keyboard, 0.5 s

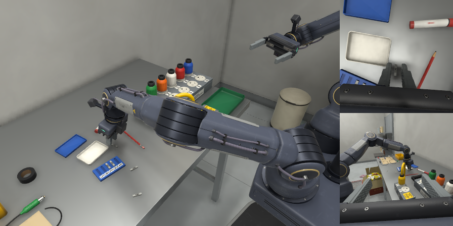R 353 379 840, -85 12 -52, -53 -7 84, 110. L -221 639 651, -24 96 12, 46 0 89, 20. Camera 674, 0 62 78, 100 0 0

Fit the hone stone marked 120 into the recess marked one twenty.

L> d1 w1 x6
